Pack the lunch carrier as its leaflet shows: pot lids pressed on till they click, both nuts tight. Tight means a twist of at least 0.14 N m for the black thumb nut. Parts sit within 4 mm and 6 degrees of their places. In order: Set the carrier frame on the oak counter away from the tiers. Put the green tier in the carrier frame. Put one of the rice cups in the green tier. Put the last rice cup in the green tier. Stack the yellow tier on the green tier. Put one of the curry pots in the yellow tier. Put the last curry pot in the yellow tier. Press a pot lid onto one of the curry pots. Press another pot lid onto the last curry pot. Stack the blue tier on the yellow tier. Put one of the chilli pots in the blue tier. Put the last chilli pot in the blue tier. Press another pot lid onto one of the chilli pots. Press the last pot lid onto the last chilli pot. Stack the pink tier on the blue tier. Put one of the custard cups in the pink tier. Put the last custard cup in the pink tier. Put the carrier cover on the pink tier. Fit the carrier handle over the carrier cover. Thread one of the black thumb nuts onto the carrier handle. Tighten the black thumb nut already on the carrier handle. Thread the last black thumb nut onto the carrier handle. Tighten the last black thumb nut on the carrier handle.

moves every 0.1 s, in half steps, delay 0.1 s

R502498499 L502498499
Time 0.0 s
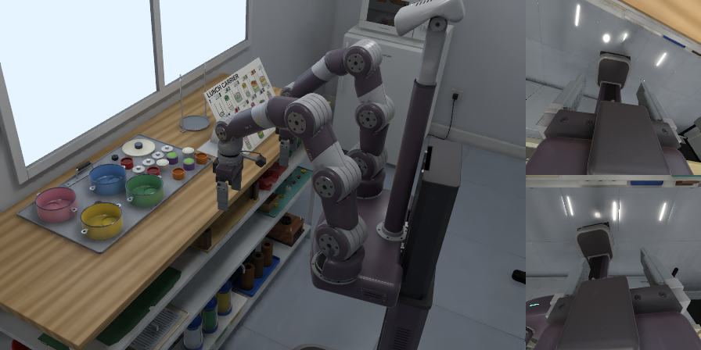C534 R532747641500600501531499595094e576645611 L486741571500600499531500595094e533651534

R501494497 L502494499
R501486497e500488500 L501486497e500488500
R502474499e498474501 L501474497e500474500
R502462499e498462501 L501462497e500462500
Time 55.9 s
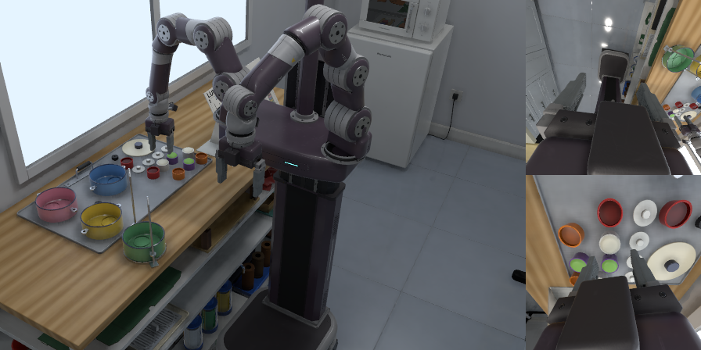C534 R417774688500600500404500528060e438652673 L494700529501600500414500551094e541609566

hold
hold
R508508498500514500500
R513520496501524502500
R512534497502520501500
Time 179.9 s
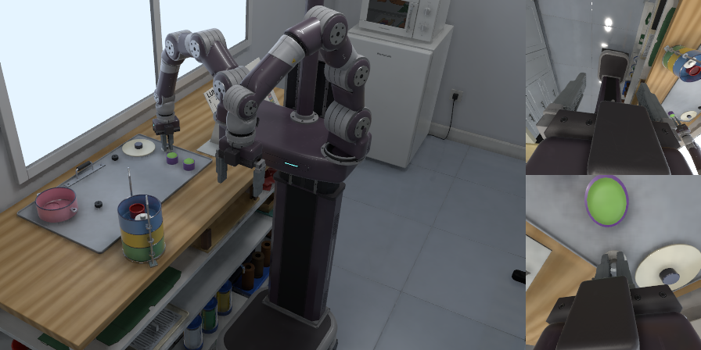C534 R418790717500600501410500456015e440671691 L494700529501600500414500551094e542610567

R501454498
R501430496498500499500
R502416485
R503422451
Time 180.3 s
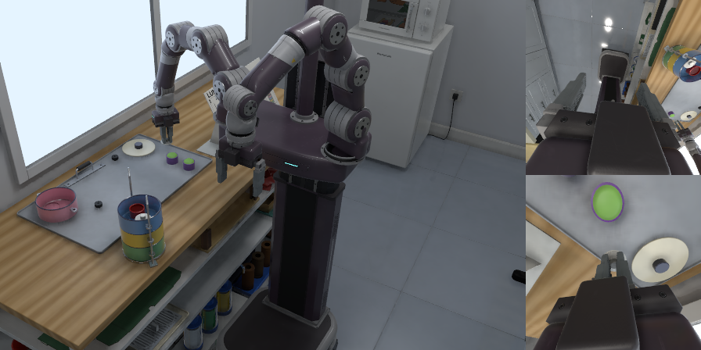C534 R418779717500600500410500456015e441663690 L494700529501600500414500551094e542610567

R505432415
R507446390
R507456378498498499500
R508460373
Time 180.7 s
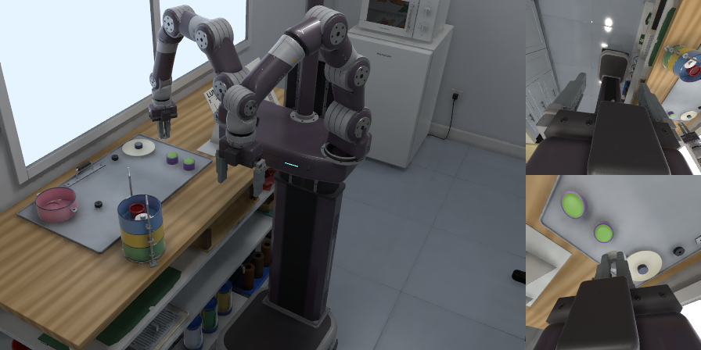C534 R419766699500600501410500456015e441647679 L495700529501600500414501551094e542610567

R508460373498498499500
R508460373
R508460373498498499500
R506460374
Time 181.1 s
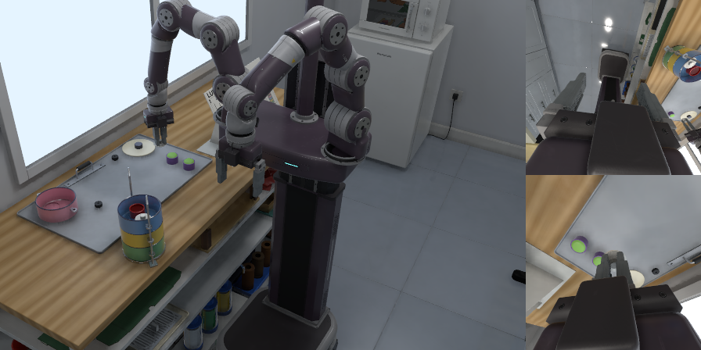C534 R419758672500600501411501455015e441636662 L494700529501600500414501551094e542610567

R506460374496498499500
R508460373496496499500
R509460375
R508462373e534474422 Le500498500
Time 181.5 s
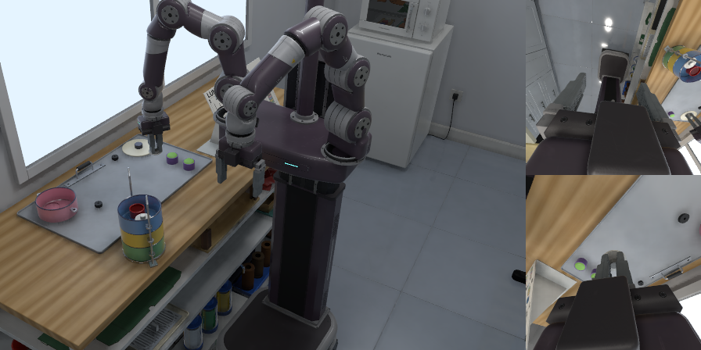C534 R420749646500600501412501453015e443627644 L494700529501600500414501551094e542610567

R508464371498498501500
R508470371
R509480369496498499500
R507492369495498497500
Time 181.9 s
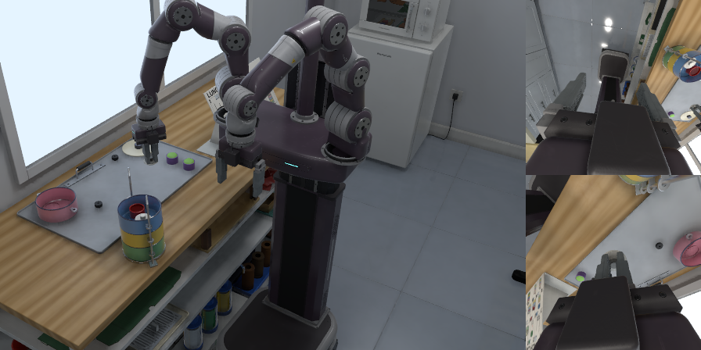C534 R420743619499600502412500452015e450622627 L494700529501600500414500551094e541609567

R507500369
R507508376496498499500
R508516388
R508516409
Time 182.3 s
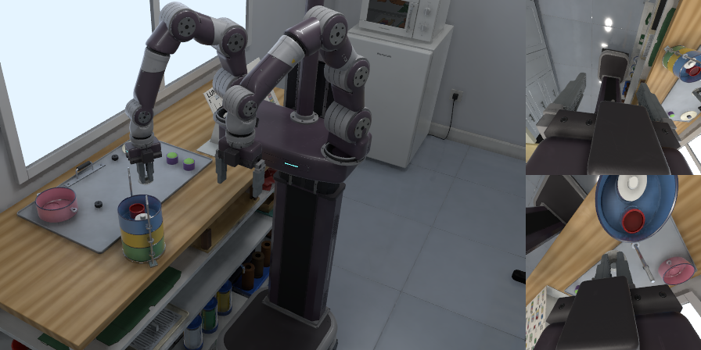C534 R421744592500600501413500451015e450625613 L494700529501600500414500551094e542609567

R505512430498498499500
R504508453
R505504472
R503502487
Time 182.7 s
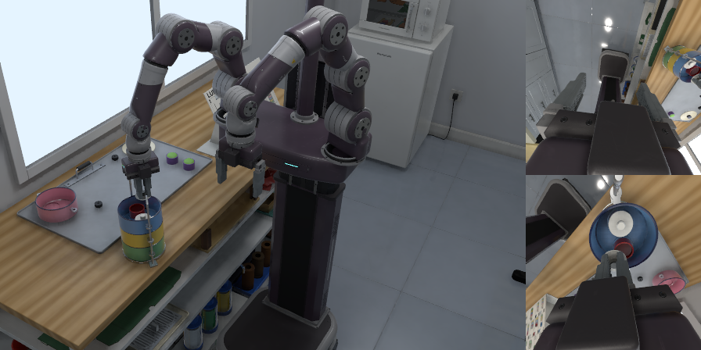C534 R422746579500600501413501451015e449629603 L494700529501600500414500551094e542609567

hold
hold
R502498501
R501498502
R484502502
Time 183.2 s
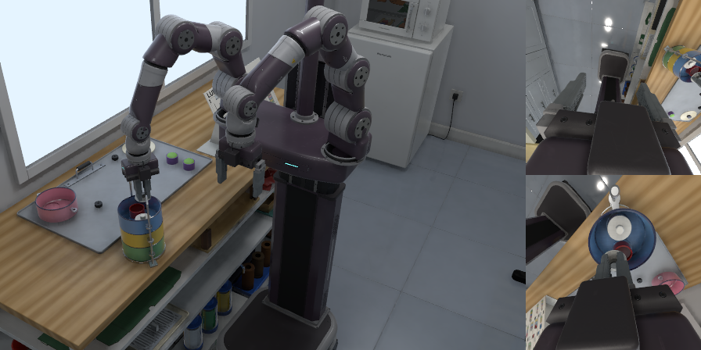C534 R421747578500600500413500451015e449630602 L494700529501600500414500551094e542609567

R468512505
R472530506
R487544504
R496540501
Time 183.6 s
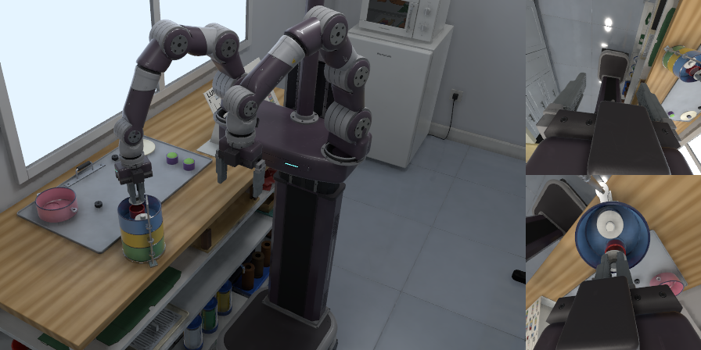C534 R416751579501600500413501451015e445633602 L494700529501600500414500551094e542609567

R500528500
R502518501499500502500
R504512501
R502506501
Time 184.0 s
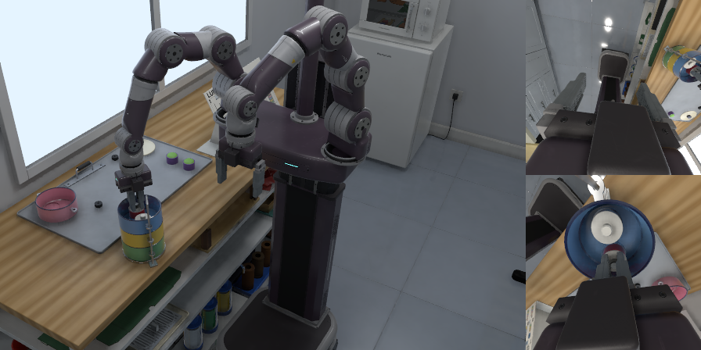C534 R416757579500600500413500451015e442638600 L494700529501600500414500551094e542609567

hold
R502502501
R502500501
R502498501
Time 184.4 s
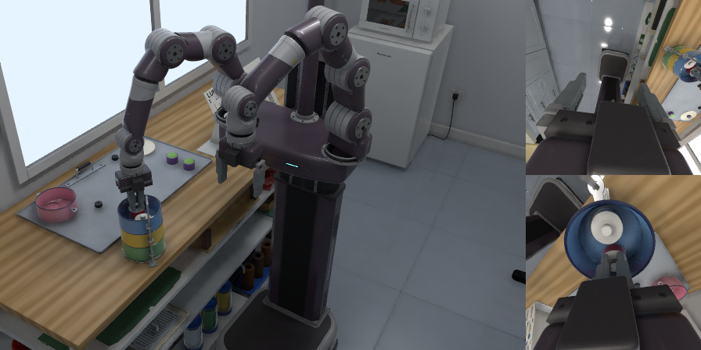C534 R416757579500600500413500451015e442638600 L494700529501600500414500551094e541609567

hold
hold
R502500501500500500514
hold
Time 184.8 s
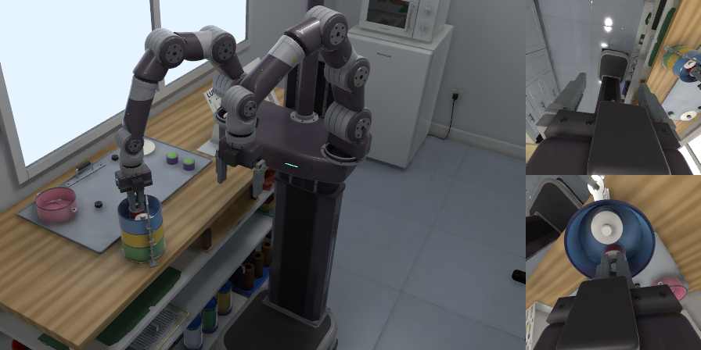C534 R416757579500600500413500451015e442638600 L494700529501600500414500551094e542609567

hold
hold
R502488501
R502468501
R496454493
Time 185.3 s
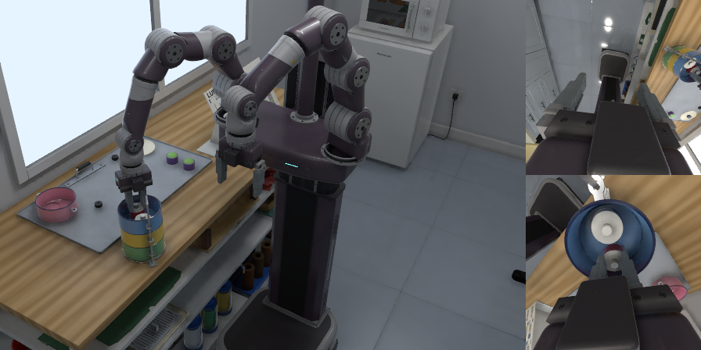C534 R416757579500600500413500451029e442638600 L494700529501600500414500551094e542609567

R486454479
R455466471
R414486474
R387502490500502500500
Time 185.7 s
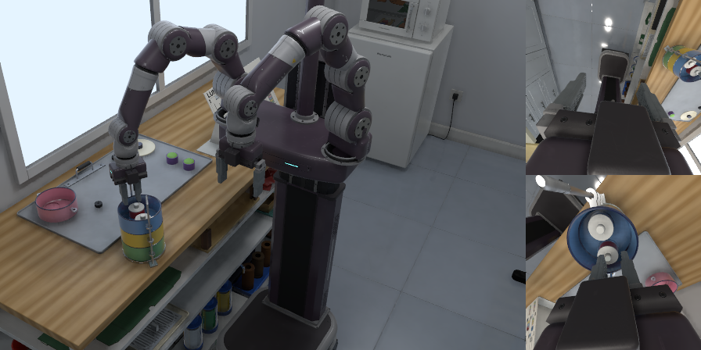C534 R411748575500600500413500451029e443634601 L495700529501600500414500551094e542609567

R377512512
R388524538498502501500
R407536568499502502500
R423544590
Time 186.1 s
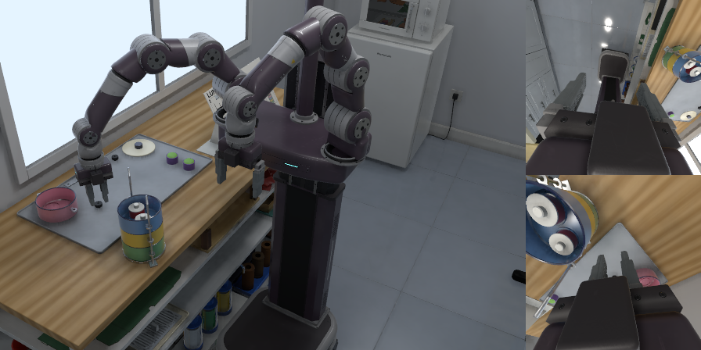C534 R386751577501600500413501452029e430645603 L494700528501600500414500551094e542609567

R432548598
R435550601501502502500
R437552601501504502500
R438550598
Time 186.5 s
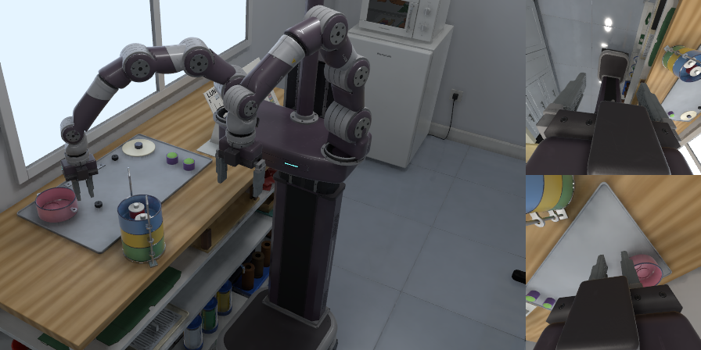C534 R371761597501600500412501452029e419656613 L494700529501600500414500551094e542609567

R442546591
R452538580
R462530565501502504500
R474522547
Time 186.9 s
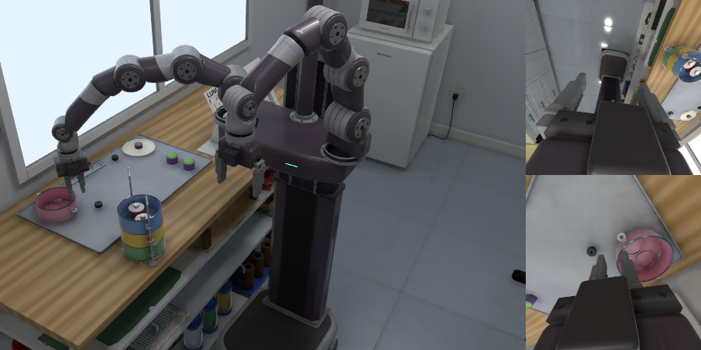C534 R359771616501600500411501454029e411669624 L494700529501600500414500551094e542609567

R485512529
R494506516
hold
R501498502
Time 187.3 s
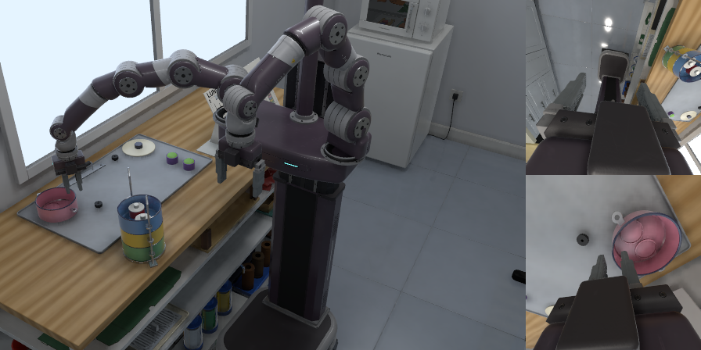C534 R354775623501600500411500454029e410675628 L494700529501600500414500551094e542609567

hold
hold
R498500509498486501496
R494500516498472501500
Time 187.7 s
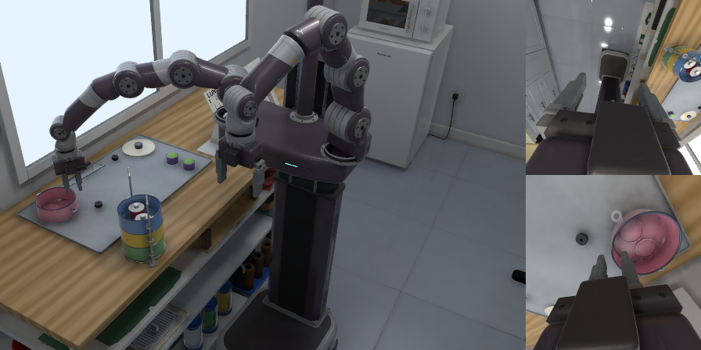C534 R354775623500600500412500453029e410675628 L494700529501600500414500551094e542609567

R492502517501468502500
R494506514501470502500
R495516512501476502500
R498528509500486500500
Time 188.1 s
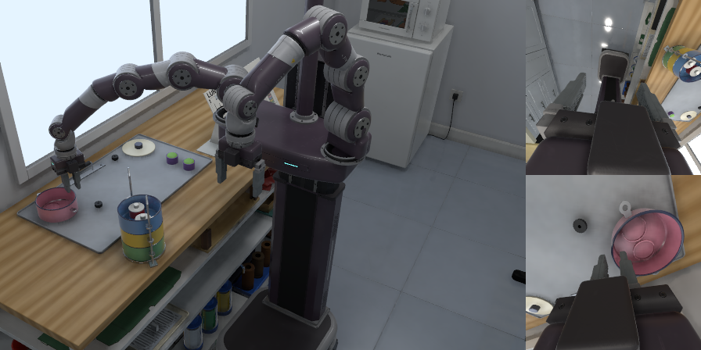C534 R352777627500600500425500433025e409679630 L494700529501600500414500551094e542609567

R500538506500494500500
R501540504
R502530501
R504518499
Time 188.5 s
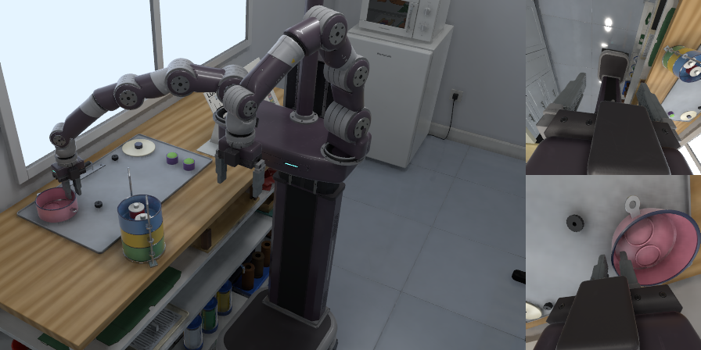C534 R352785628501600500427500431025e408686631 L494700529501600500414500551094e542609567

R502506499
hold
hold
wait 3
R504496501
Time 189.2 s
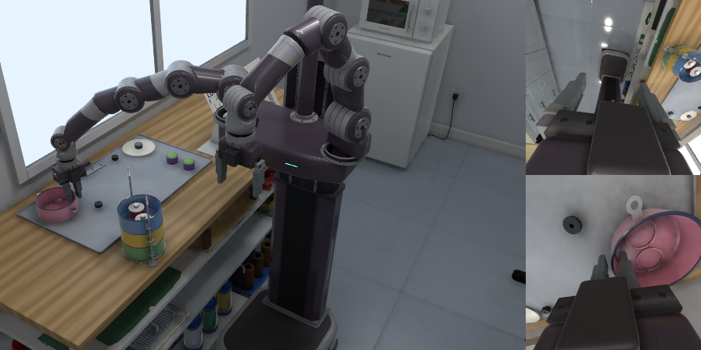C534 R352786627500600500427500432025e409689631 L494700529501600500414500551094e542609567

hold
hold
hold
R502496499500500500476 L525498501500494500500
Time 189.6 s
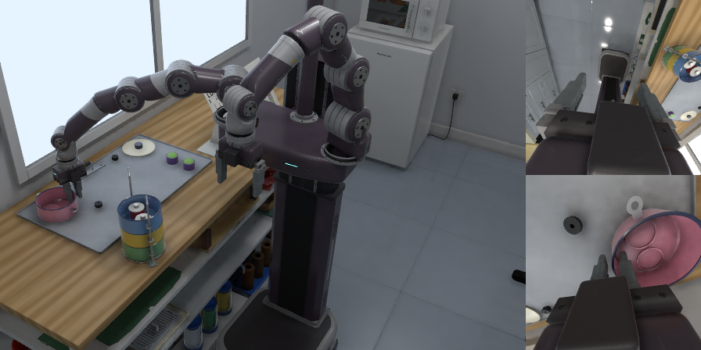C534 R352786627500600500427500432025e409688631 L494700529501600500414500551094e542609567

R502492499 L550498501500486500500
R504474501 L581498500500478500500
R504452501 L606498501500472500500
R506428500 L623498503498468501500
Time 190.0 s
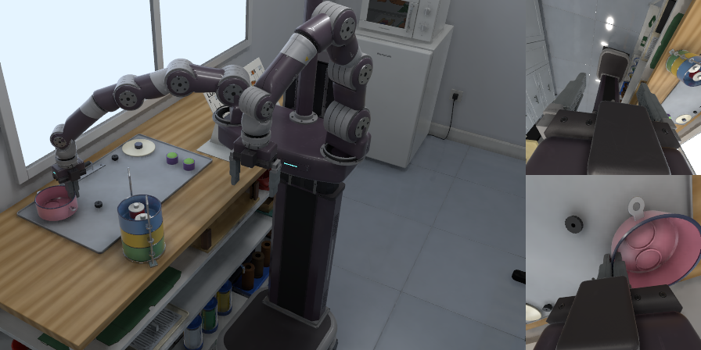C534 R351783627500600500427500432007e409687631 L506700529500600501409500540094e548607569

R513410496 L632498505498464501500e561478539
R533402483500506500500 L634498504500460500500
R555404468500512500500 L632498505499458498500
R577412456499514498500 L625500502501456496500
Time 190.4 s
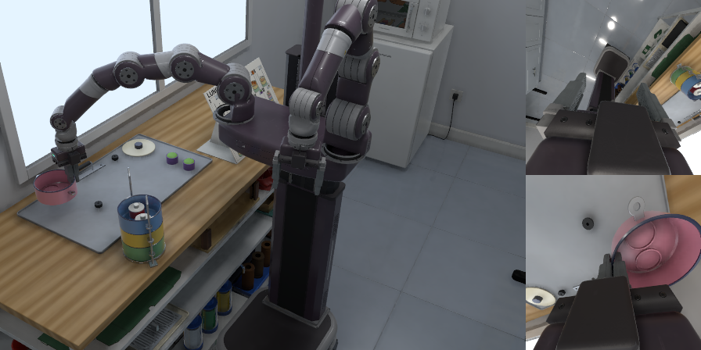C534 R356765625499600500425500434007e410668630 L533700529498600500401498514094e561603577

R588412451499516498500 L615500503501454496500
R591416448499518498500 L595500505499460498500
R591416448499518496500 L576498504499468498500
R591416448499518496500 L552498502499478496500
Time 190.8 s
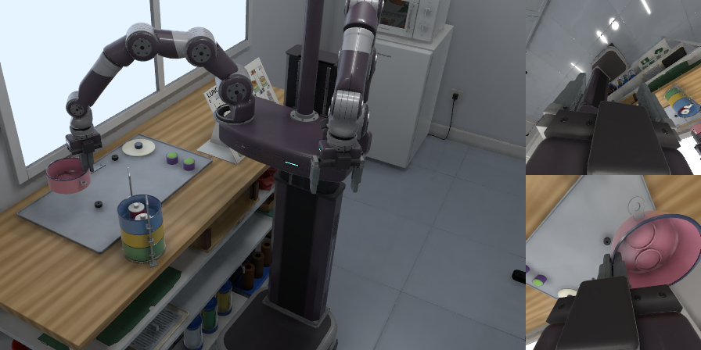C534 R373748614499600500418499443007e422644624 L555700530498600500401498484094e567602585

R591416448499516498500 L532498502499488496500
R593418447499516498500 L517500501
R591418448499518496500 L509500502502498499500
R593420445499518496500
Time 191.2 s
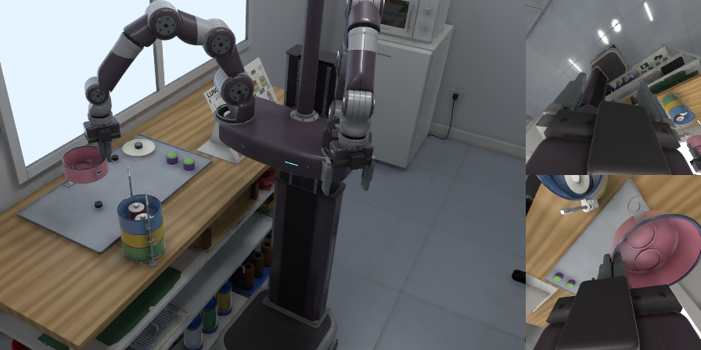C534 R392730603499600500411499454007e438626620 L560700530500600500403500476094e567602586

R596426444499518496500 L502498499500500500500
R604442440499518498500e584462497
R608462439499520498500
R606484439499518498500 L502500501
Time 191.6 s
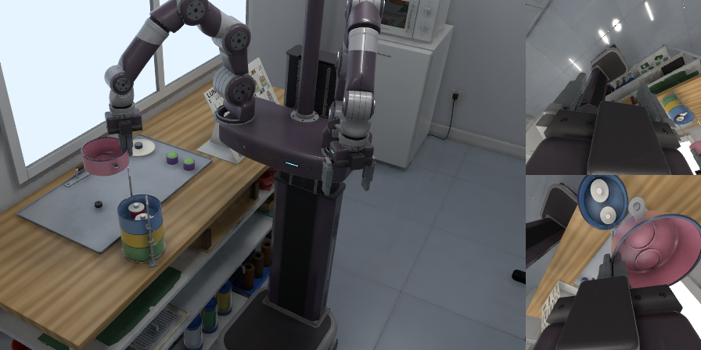C534 R412717590499600501406499467007e456615618 L560700530500600500403500476094e567603586

R595502445497516497500
R576516454497512497500
R559520465499510498500
R540516479499508498500
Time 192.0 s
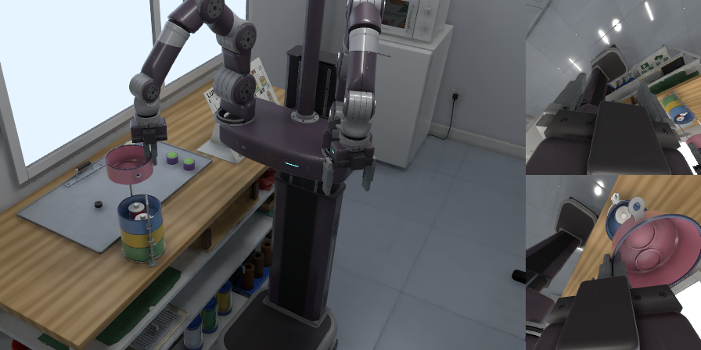C534 R430718579499600500403500477007e466613616 L561700530500600500403500476094e567603587

R523508487
R513502494
R504500499
hold
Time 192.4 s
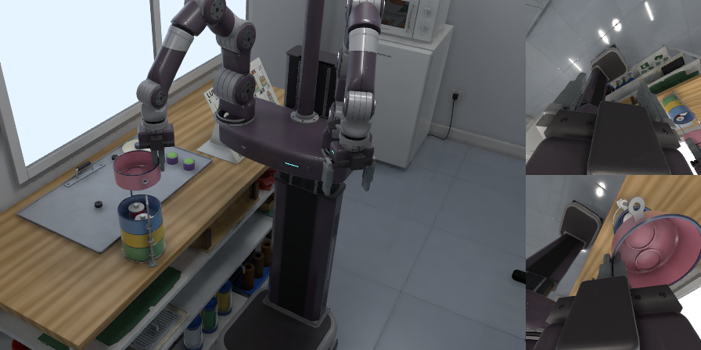C534 R435720577500600500402500480007e467613614 L561700530500600500403500476094e567603587

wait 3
R500498500
R498498501 L502498501
hold
L501498502
hold
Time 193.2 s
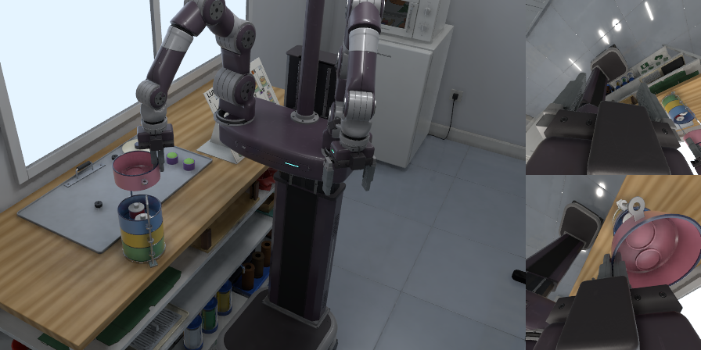C534 R434720576500600500402500480007e467614614 L561700530500600500403500476094e567603587

hold
R501512502499498502500
R499526502499496504500
R497532503499494504500
R497530503497496505500
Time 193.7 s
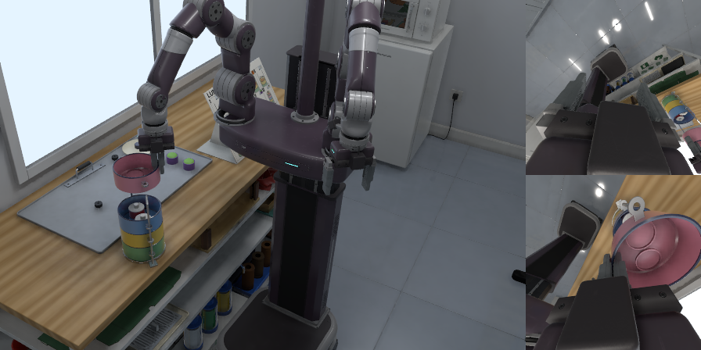C534 R434723577499600500402499478007e466615612 L561700530500600500403500476094e567603587

R499528502
R501528502
R501526502
R501522502
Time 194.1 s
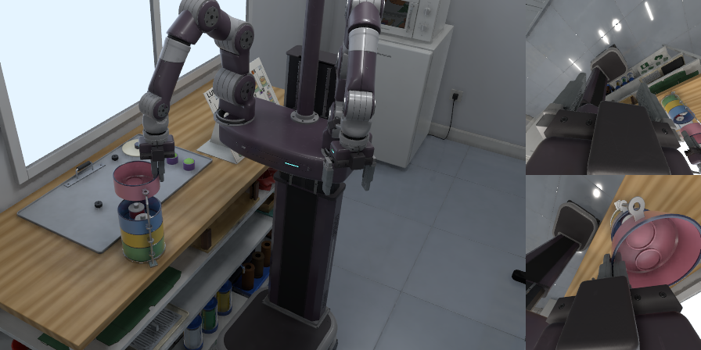C534 R434730577498600499403497476007e463618610 L561700530500600500403500476094e567603587

R501516502
R501512502
hold
R501500502
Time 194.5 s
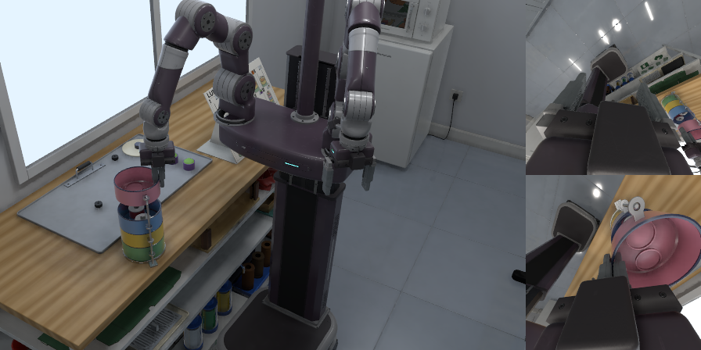C534 R434735577498600499403497476007e462620608 L561700530500600500403500476094e567603587

hold
hold
R500512500
R500528500
R501538502
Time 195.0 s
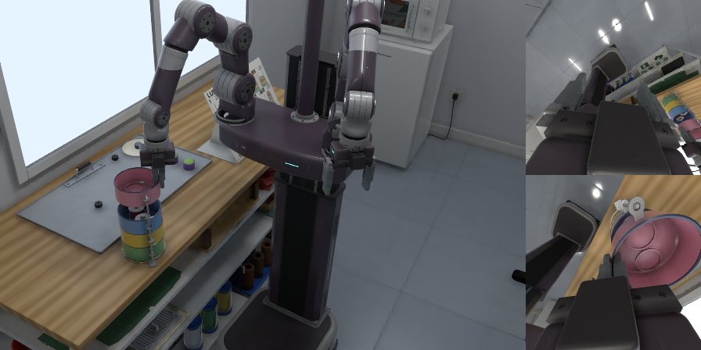C534 R434736577498600499403497476007e461621607 L561700530500600500403500476094e567603587

R501540502
R501532502
R501522502501500502500
R501514502
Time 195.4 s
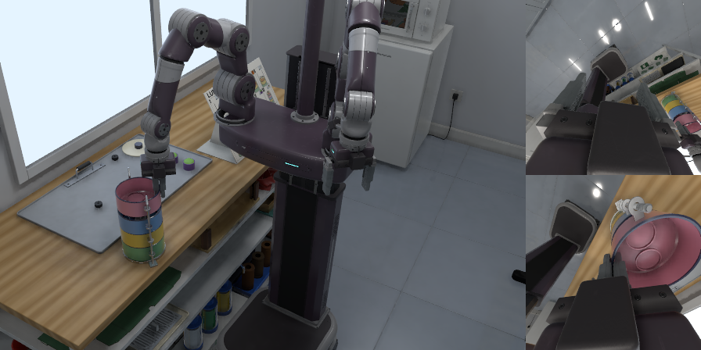C534 R434744577498600499403498476007e457626603 L561700530500600500403500476094e567603587

R501510502
hold
hold
R500500500500500500540
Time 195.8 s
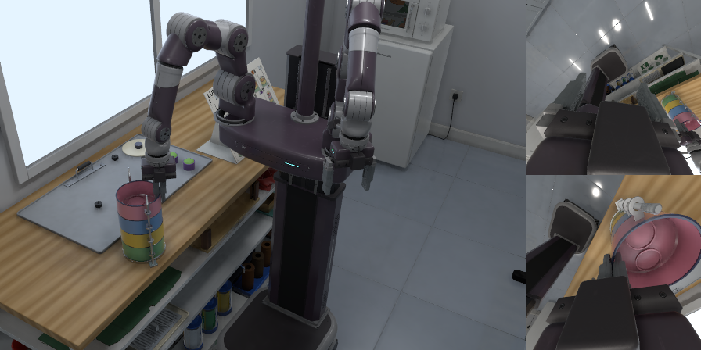C534 R434747577497600499403497476007e456627602 L561700530500600500403500476094e567603587

R500500500500500500540
R501500502500500500540
R501498502500500500517
hold
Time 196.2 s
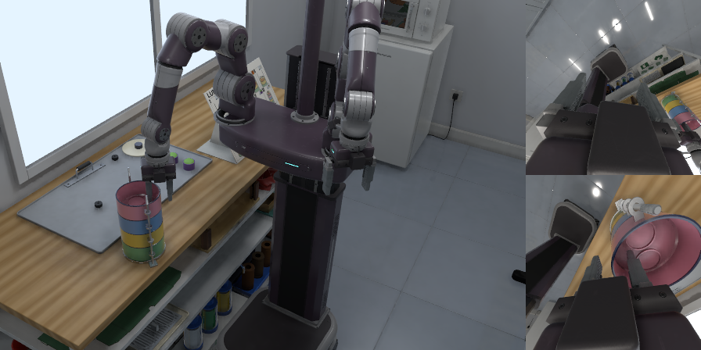C534 R434747577498600499403498476049e456628601 L561700530500600500403500476094e567603587

hold
R501496502
R501478502
R501458504499500498500
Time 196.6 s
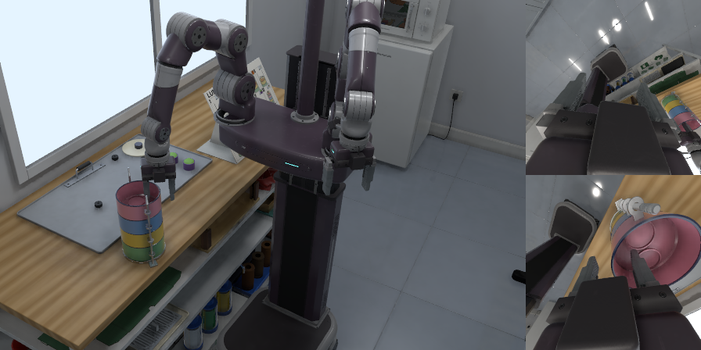C534 R434746577498600499403498476060e456627602 L561700530500600500403500476094e567603587

R496444514501498496500
R484442531
R463452562501496498500
R446466590502494499500
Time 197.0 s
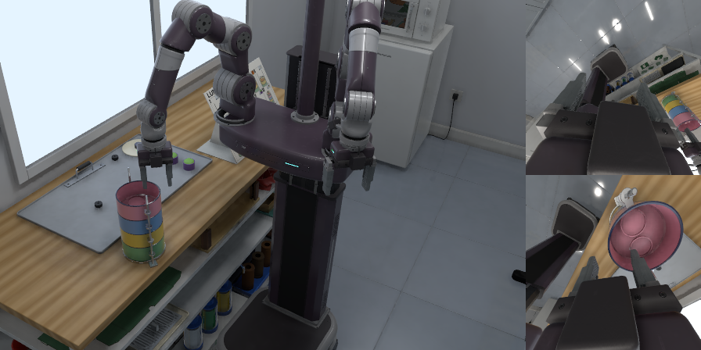C534 R431735581499600499403499475060e459621608 L561700530500600500403500476094e567603587

R442478605502492499500
R449490614502492499500
R467506619502492501500
R488524620502492501500
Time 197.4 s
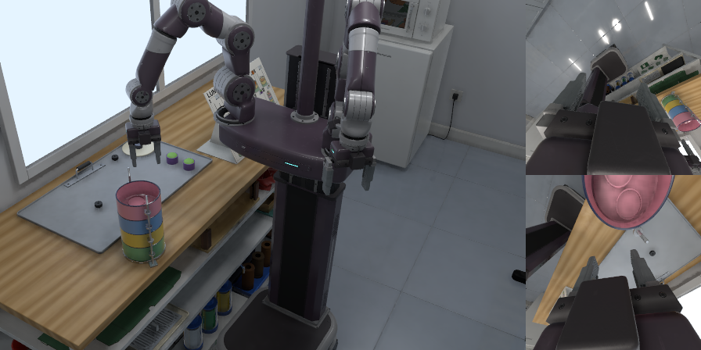C534 R419732607500600499405500469060e456617623 L560700530500600500403500476094e567603587

R508540618502492501500
R523550614502492501500
R531556612505492503500
R533558609504494501500
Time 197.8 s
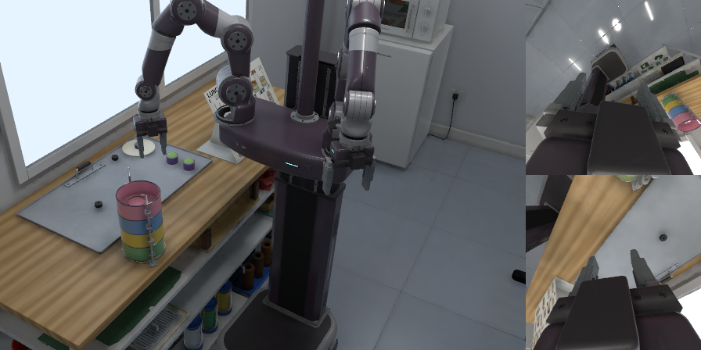C534 R422740628500600498407500464060e453619631 L561700530500600500403500476094e567603587

R532558607504494501500
R533560609502492501500
R533560609502492501500
R533558609504492501500
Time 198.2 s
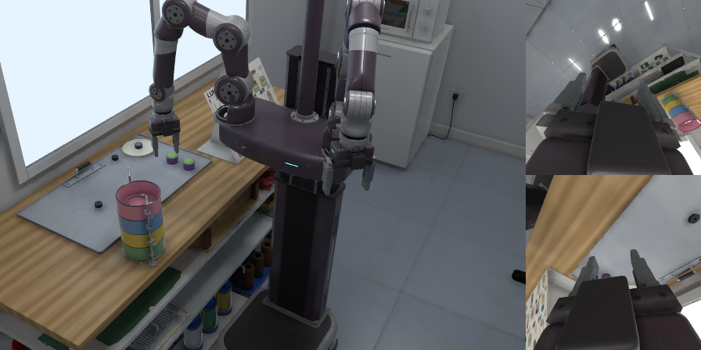C534 R429753651500600498409499459060e447627645 L561700530500600500403500476094e567603587

R535558609504492501500e499554585 Le500498500
R536558606502494501500e515558583 Le500496500
R534554599502494501500e520554578
R531548589504494499500e514548571 Le501504504
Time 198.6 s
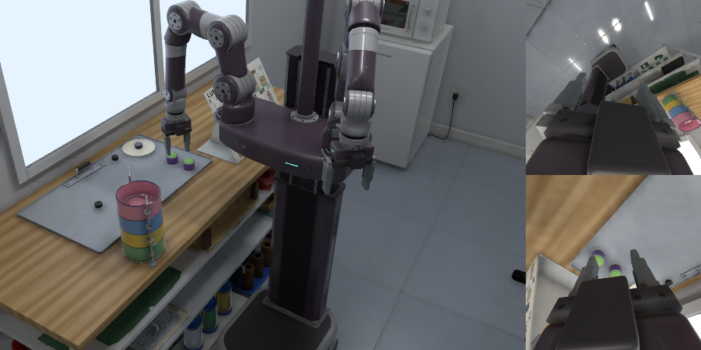C534 R436765674500600498411499454060e447638663 L561700531500600500403500476094e567603586

R525540574504494499500
R518530557
R515522537
R510512522502498499500
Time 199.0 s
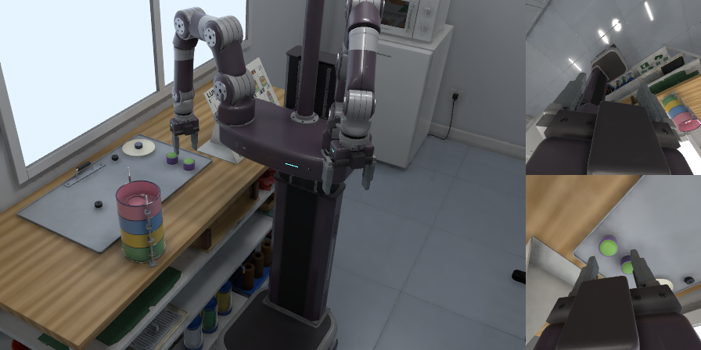C534 R440773688500600499413499451060e450647676 L561700531500600500403500476094e567603587

R505504509
R502500501
hold
hold
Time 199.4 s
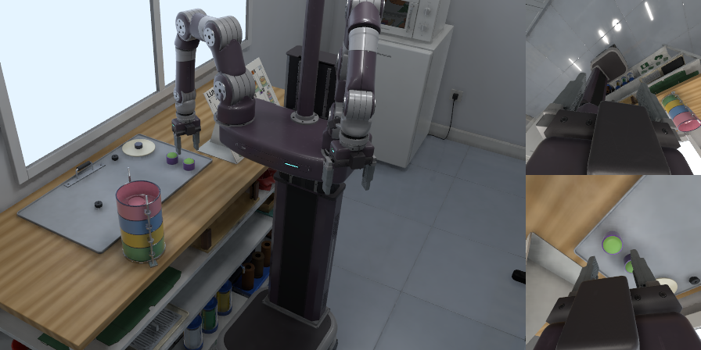C534 R441775690500600499413500450060e451649678 L561700530500600500403500476094e567603587

hold
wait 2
R501500496
hold
R499498498
